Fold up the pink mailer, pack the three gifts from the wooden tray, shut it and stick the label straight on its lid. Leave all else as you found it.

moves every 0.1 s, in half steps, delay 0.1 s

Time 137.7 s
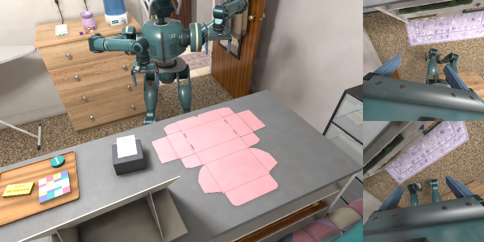C541 R452671519500600500400500496110e387628555 L550650562500600500400500495110e587606627

hold
R500496500 L500496500
R500484500e500484500 L500484500e500484500
R500468500e500466500 L500468500e500466500
R500454500e500456500 L500454500e500454500
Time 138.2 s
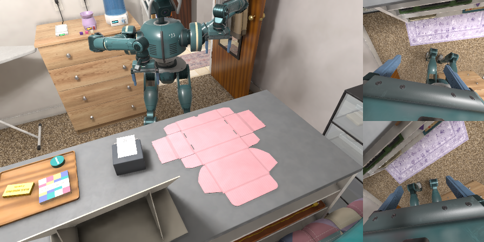C541 R452668519500600500400500496110e388627555 L550647562500600500400499495110e587605627

R500446500e502452500 L500446500e498452500
R500448500e502454500 L500448500e498454500
R500452500e502454500 L500452500e498454500
R500458500e500456500 L500456500e500456500
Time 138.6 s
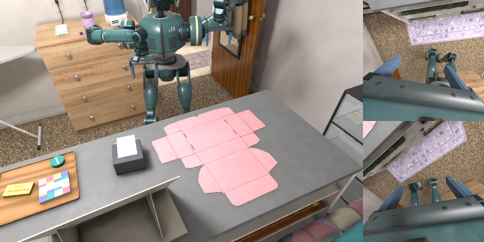C541 R452657519501600500400501496110e388617556 L550636562500600499400500495110e586595627

R500458500e500456500 L500458500e500456500
R500458500e500458500 L500458500e500458500
R500460500e500458500 L500460500e500460500
R500464500e498462500 L500464500e502462500
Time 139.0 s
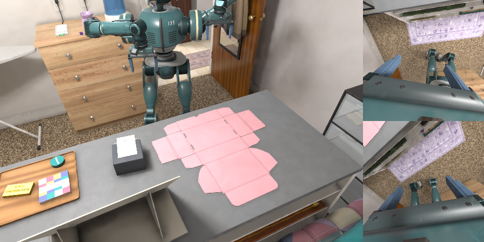C541 R452648519501600500400500496110e388608556 L550627562500600499400500495110e586586627

R500476500e498468498 L500476500e504466499
R500490500
hold
hold
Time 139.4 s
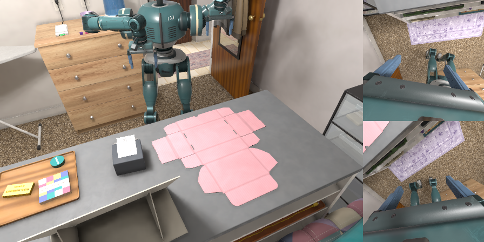C541 R452644519500600500400500496110e387601555 L550623562500600500400500496110e587579627

hold
hold
B501501501
B507503503
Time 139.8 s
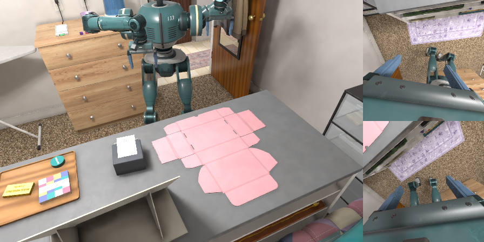C541 R452644519501600500400500496110e387601555 L550623562500600500400500495110e587579627

B517508507
B528513512
B539519517
B547523521
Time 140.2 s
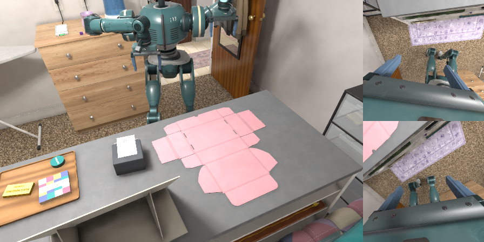C541 R460644511501600500400501494110e392601548 L556623557500600499400500493110e590579623

B553526524
B557528526
B560529527
B560529527
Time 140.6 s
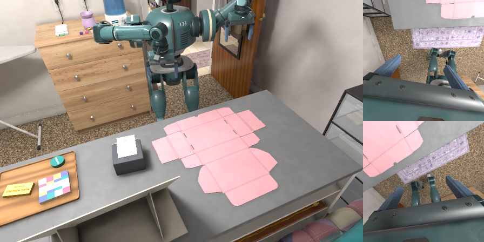C541 R481644488501600500401501486110e411601521 L574623541500600499401500486110e603579610

B558529527
B554527525
B548524522
B541520519
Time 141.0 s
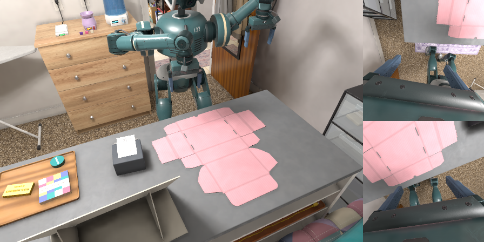C541 R507644466500600500402500479110e434601493 L595623525499600499402499478110e618579597

B532516515
B523511510
B512505505
hold
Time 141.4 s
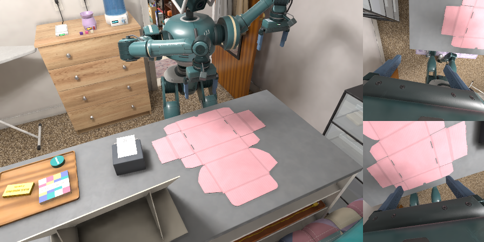C541 R520644455500600500403500475110e448601478 L606623518499600500403499474110e628579590

hold
hold
hold
hold
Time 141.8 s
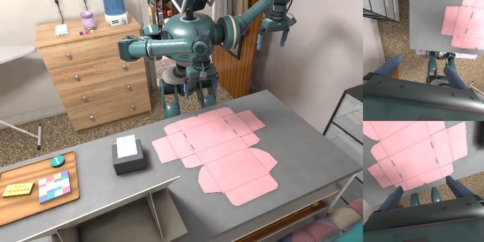C541 R520644455501600500403500475110e449601477 L606623518500600499403500474110e628579589

hold
hold
L502500500
L508502500498498502500
L519502498496494501500
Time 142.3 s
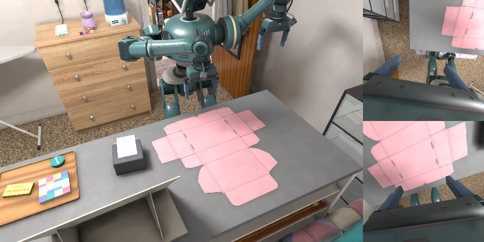C541 R520644455501600500403500475110e449601477 L606623518500600499403499474110e628579589

L531506499493490503500
L542508497493486505500
L552514498490482506500
L562520498488478506500
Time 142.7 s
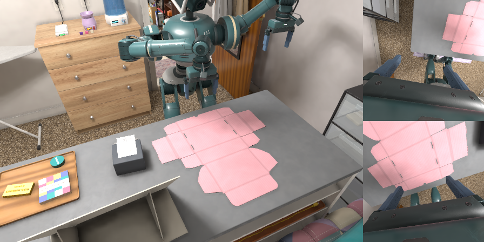C541 R520644455501600500403501475110e449601477 L613624518497600494406495466110e631584592

L568530497488476508500
L573540496488474509500e528568521
L572552492490474510500
L567564487491476510500
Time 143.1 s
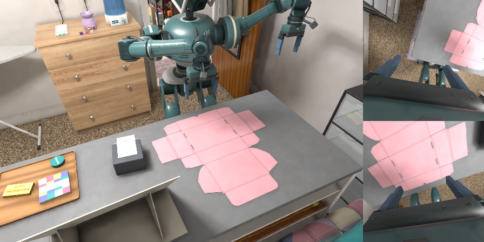C541 R520644455501600500403501475110e449601477 L628632517493598484414486451110e637597597

L560578481493478513500e530600497
L549588472493480513500e526604485
L535596463495482511500e523602472
L517602451500486508500e516606457
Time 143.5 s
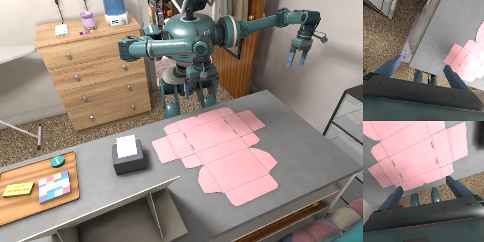C541 R520644455501600500403501475110e449601477 L640649512486596477425475439110e643617597

L498606438501490506500e509600443
L480604426501496504500e502590431
L463594418502500500500e494582419
L447582410502504498500e487572407
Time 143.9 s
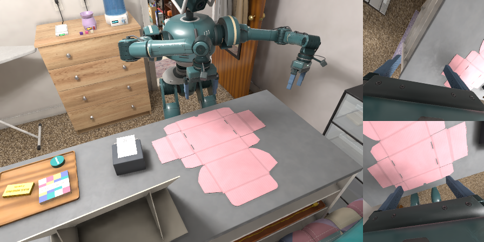C541 R520644455500600500403500475110e449602477 L639671498483596478430472435110e645638585

L432570404501508494500e479560403
L422558402501512488500e472546397
L417544405497514485500e468530398
L414530408496516483500e463522401
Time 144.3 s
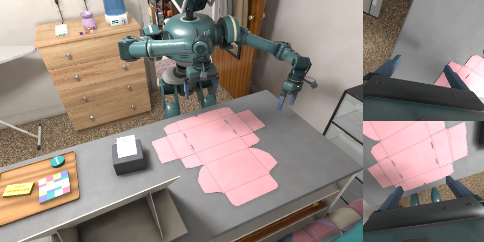C541 R520644455500600500403500475110e449601477 L624685478487597480424477439110e641651564

L413518414494516480500e460512407
L417506422493516478500e459500412
L422498431491516477500e458494423
L428494438490514479500e460492433
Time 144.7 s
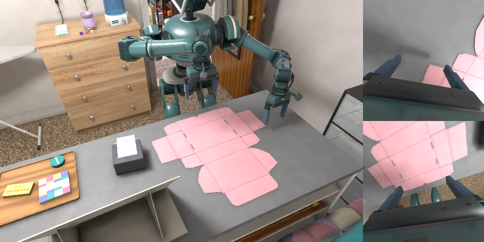C541 R520644455500600500403500475110e449601477 L606688460499598478415487450110e633654543

L436490446490512481500e464488442
L446488457490512481500e470488454
L458488468491510486500e474490463
L468490476494506490500e480490473
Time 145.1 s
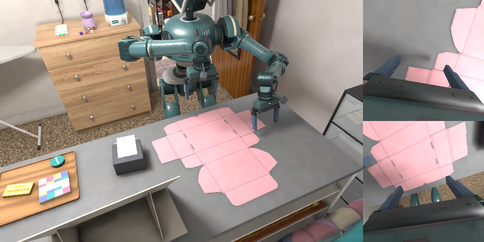C541 R520644455500600500403500475110e449601477 L594686450510595471409497458110e625651531

L479494485495504493500
L490496491
hold
hold
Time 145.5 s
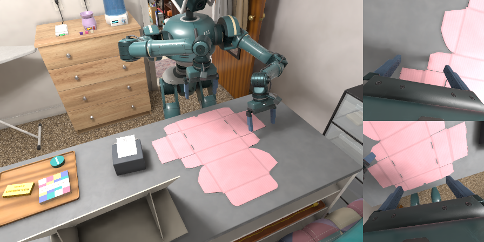C541 R520644455501600500403500475110e449601477 L590685447514594468408500460110e622650526

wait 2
R504502501500502498500
R511504505503504495500
R519506508504506491500
R524506512507510487500e498504500
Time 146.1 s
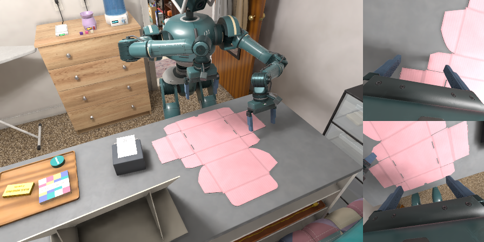C541 R521644456502600501403502476110e449602476 L590685447514594468408500460110e622650526

R531506515510512482500e496504499
R539506519511516478500e494506499
R546506523516520477500e497510497
R551506526518524473500e495512497
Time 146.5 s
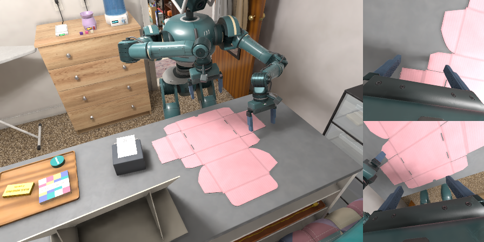C541 R527646459515599506402516486110e448603476 L590685447514594468408500460110e622650526

R559502530523526470500e493516496
R562496533528530467500e493518496
R566490534534534467500e493518496
R569484532539538466500e495520495
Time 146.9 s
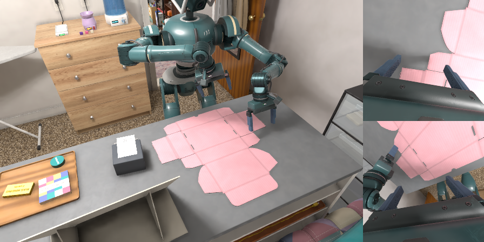C541 R539646465537591518407536509110e448606475 L590685447514594468408500460110e622650526

R571478531544542467500e495522495
R569474528551546467500e495524495
R568466524559548468500e495526495
R566462515565550468500e495530495
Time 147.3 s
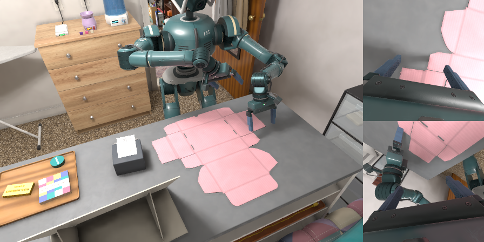C541 R554642472564571528426547548110e447610474 L590685447514594468408500460110e622650526

R564460507571552469500e495532495
R556460496579552471500e495536495
R551460485584552472500e497536495
R542466471590554474500
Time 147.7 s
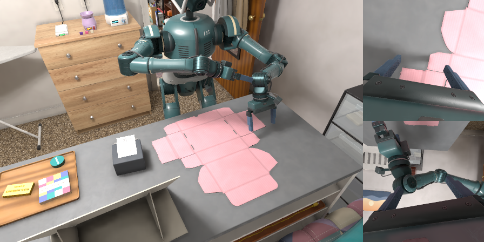C541 R568634473587539529461522589110e446616473 L590685447514594468408500460110e622650526

R534476459594554474500
R523486446598554475500
R511500435602552476500
R500516428602554476500
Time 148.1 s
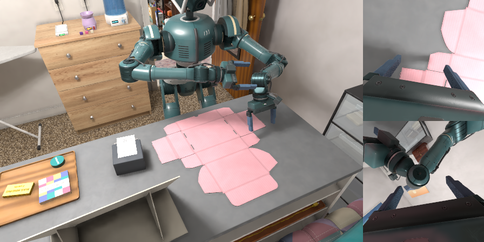C541 R575628465599509507497460592110e446624473 L590685447514594468408500460110e622650527

R489532424602556476500e502542500
R477550423602556474500e498536502
R464570424602558474500e495538503
R450588431600562476500e497538503
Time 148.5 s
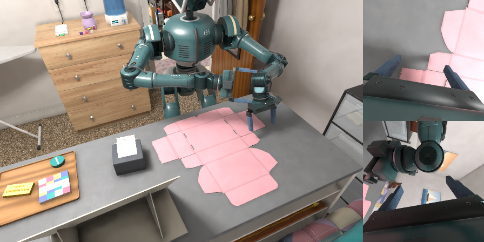C541 R573634449595500470511407536110e446632473 L590685447514594468408500460110e622650527

R436600438596566477500e495538505
R421614449591568478500e497532505
R405622458588574481500e490528506
R382628469585578487500e486520507
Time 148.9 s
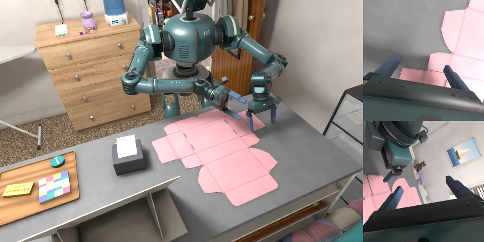C541 R560656436574520435493407463110e445640474 L590685447514594468408500460110e622650526

R359626478581582494500e473512508
R351608488571578502500e465502508
R354584499562568506500e461494509
R363560506554560508500e459482509
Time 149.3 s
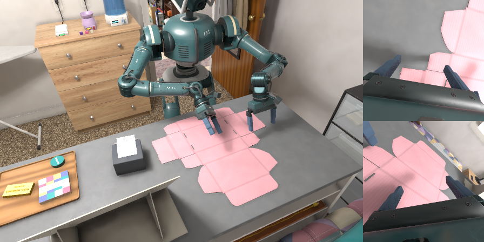C541 R533681431534559427456441432110e439643475 L590685447514594468408500460110e622650526

R376538513548550507500e457476511
R387526517545542508500e458474511
R397520521543536508500e460480513
R408514524540534505500e462478514
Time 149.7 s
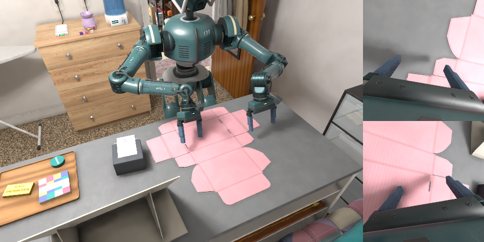C541 R507690434507584446432464436110e429639478 L590685447513594468408500460110e622650527

R420506527534530502500e461478516
R434496528531526499500e463480516
R448488529530522497500e468478515
R454486529528520496500
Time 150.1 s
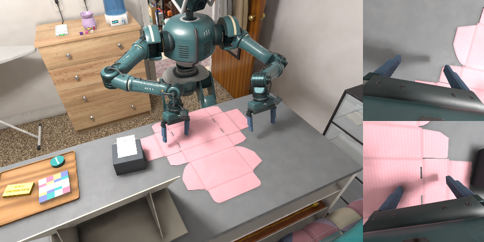C541 R490691440497595470419480445110e421635481 L590685447514594468408500460110e622650526

R463484526525518498500
R469486526521516497500
R474486523517512496500e478488514
R479488520515510495500e481486512
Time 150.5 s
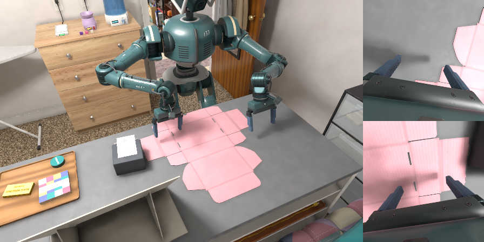C541 R482688446497599488412492454110e416632484 L590685447513594468408500460110e622650526

R486490515513508497500
R489492512511508498500
R494492509507504497500
R497496505504502499500
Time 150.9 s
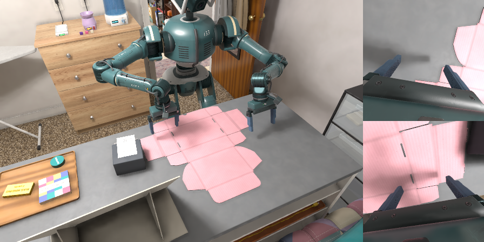C541 R478686449499600498409499459110e413630486 L590685447514594468408500460110e622650526

hold
hold
R491502504500500500486 L491500502500500500486
R482502506500500500472 L482502506500500500472
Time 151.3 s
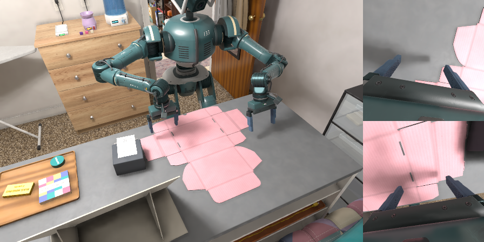C541 R478686450500600500408500460110e412630486 L590685447514594468408500460110e622650526

R478502507 L478502507
R478502505500500500471 L480502506500500500470
R478502505 L480502506
R478502505500500500475 L480502506502500500474
